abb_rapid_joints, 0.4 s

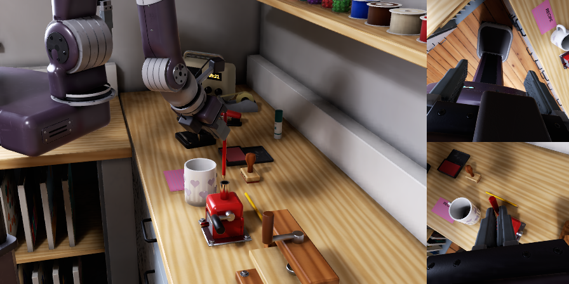R joints 93 2 47 124 90 45 10, 205 -430 247, 70 -11 -71, -16 -99 0, 7. L joints -41 1 5 118 0 55 41, 286 -5 399, 0 0 -100, 0 -100 0, 94. Torso joints 871. Camera -677 -944 645, 79 48 -38, 52 -86 0
T_ROB_R: MoveAbsJ [92.7,2.1,47.1,124.0,89.7,44.5,9.5], vmax, fine, tool0;
T_ROB_R: g_MoveTo 7.1;
T_ROB_L: MoveAbsJ [-40.5,0.9,5.3,118.3,-0.1,55.5,40.6], vmax, fine, tool0;
T_ROB_L: g_MoveTo 94.0;
Set_torso [871.2];

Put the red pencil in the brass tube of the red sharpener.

T_ROB_R: MoveAbsJ [93.4,2.3,46.6,124.0,88.8,44.6,9.9], vmax, fine, tool0;
T_ROB_R: g_MoveTo 0.0;
